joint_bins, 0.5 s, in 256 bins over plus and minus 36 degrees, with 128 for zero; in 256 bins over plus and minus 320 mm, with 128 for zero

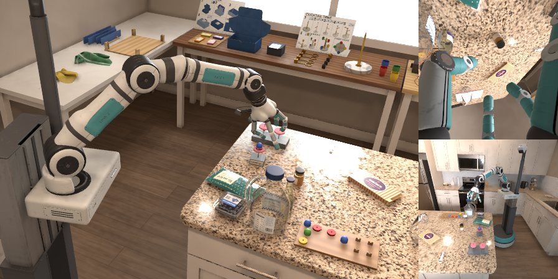R joints -34 41 66 -3 46 5, 707 426 334, 40 23 -89, 76 46 46, 63, tips 0 -39 147, 113 -37 129, 23 31 146, -23 32 146, -111 -36 131. Torso joints 845. Base. Camera 671 -1097 1204, -12 84 -52, 99 16 4

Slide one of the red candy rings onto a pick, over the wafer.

129 127 129 129 127 126 102 128 128 128 128 128 128 128 128 128 128 128 128 128 128 128 128 136 124 128
